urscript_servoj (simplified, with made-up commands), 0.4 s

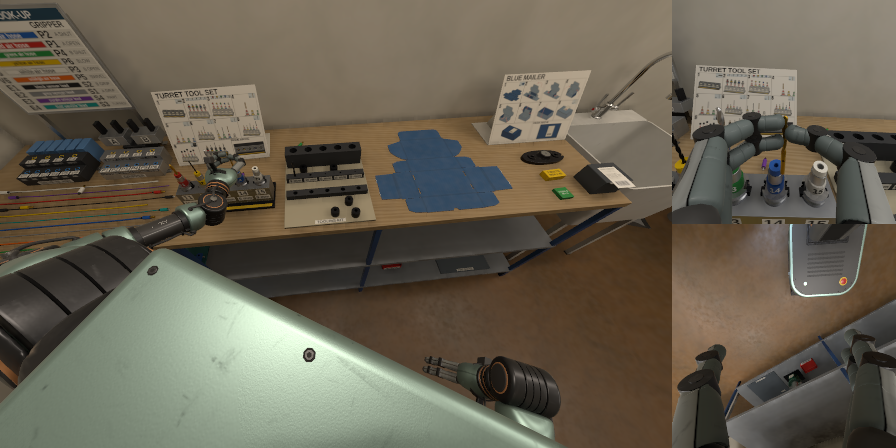R joints -36 10 135 8 -98 -83, 225 -257 48, 1 0 -100, 1 100 0, 126, tips 0 -75 146, 12 74 147, -12 74 147. L joints -28 61 103 -52 -45 -152, 511 602 242, 86 50 -5, 50 -86 0, 0, tips 0 10 130, 12 -8 130, -12 -7 131. Torso joints 869. Base. Head 24 57. Camera 114 31 738, 50 23 -84, 41 -91 0
right: servoj([-0.6282, 0.1755, 2.3533, 0.1429, -1.7064, -1.4409])
right: rq_move(0)
right: set_thumb([0.000, -0.075, 0.146])
right: set_index([0.012, 0.074, 0.147])
right: set_middle([-0.012, 0.074, 0.147])
left: servoj([-0.4922, 1.0661, 1.7932, -0.9120, -0.7848, -2.6602])
left: rq_move(255)
left: set_thumb([0.000, 0.010, 0.130])
left: set_index([0.012, -0.008, 0.130])
left: set_middle([-0.012, -0.007, 0.131])
set_torso([0.869])
set_base([0.000, 0.000, 0.0000])
set_head([0.4246, 0.9891])

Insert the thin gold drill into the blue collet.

right: servoj([-0.6294, 0.1750, 2.3540, 0.1421, -1.7057, -1.4412])
left: servoj([-0.3960, 0.9986, 1.6864, -1.0035, -0.6928, -2.6395])
left: rq_move(254)
left: set_thumb([0.000, 0.006, 0.127])
left: set_index([0.012, -0.006, 0.129])
left: set_middle([-0.012, -0.004, 0.129])
set_base([0.000, 0.000, 0.0002])
set_head([0.4231, 0.9891])
